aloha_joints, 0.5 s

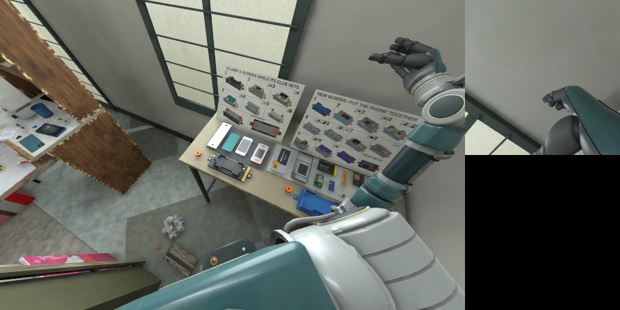R joints 4 35 63 119 54 -64 73, 418 -555 497, 96 29 -4, 29 -96 3, 96, tips 15 -12 123, 21 106 124, 4 106 125, -13 107 122, -28 104 102. Torso joints 838. Base. Head -18 57. Camera 118 -28 691, 51 -17 -84, -32 -95 0
[0.064, 0.616, 1.103, 2.080, 0.937, -1.122, 1.280, 1.00, 0.015, -0.012, 0.123, 0.021, 0.106, 0.124, 0.004, 0.106, 0.125, -0.013, 0.107, 0.122, -0.028, 0.104, 0.102, 0.838, 0.000, 0.000, 0.000, -0.321, 0.998]

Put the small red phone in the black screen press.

[0.038, 0.630, 1.022, 2.087, 0.888, -1.084, 1.201, 1.00, 0.015, -0.012, 0.123, 0.021, 0.106, 0.124, 0.004, 0.106, 0.125, -0.013, 0.107, 0.122, -0.028, 0.104, 0.102, 0.838, 0.000, 0.000, 0.000, -0.321, 0.999]
